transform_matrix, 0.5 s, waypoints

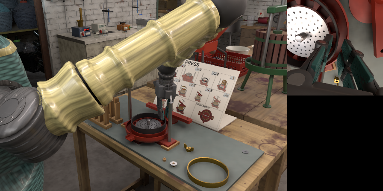R 739 -184 108, -1 1 -100, 73 -69 -2, 22. Base. Camera -211 -692 652, 77 50 -39, 55 -84 0
matrix: 0.687 0.727 -0.010 0.739 0.727 -0.687 0.014 -0.184 0.003 -0.017 -1.000 0.108; gripper: 0.022
base: 0.000 0.000 0.000

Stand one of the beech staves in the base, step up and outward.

matrix: 0.890 0.457 -0.007 0.754 0.457 -0.889 0.016 -0.115 0.001 -0.017 -1.000 0.178
base: 0.000 0.000 0.001
